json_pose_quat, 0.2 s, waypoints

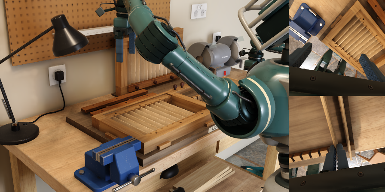R 362 -428 94, 0 0 -100, 1 -100 0, 5. L 420 317 347, 0 0 -100, 50 -87 0, 110. Base. Camera -411 1038 621, 67 -65 -36, -69 -72 2
{"right": {"position": [0.362, -0.428, 0.094], "rotation": [0.000, -1.000, -0.003, 0.000], "gripper": 0.005}, "left": {"position": [0.420, 0.317, 0.347], "rotation": [0.001, -0.966, -0.258, -0.002], "gripper": 0.110}, "base": [0.000, 0.000, 0.000]}

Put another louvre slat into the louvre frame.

{"right": {"position": [0.364, -0.411, 0.127], "rotation": [0.016, -1.000, -0.003, 0.000], "gripper": 0.000}, "left": {"position": [0.420, 0.318, 0.347]}}
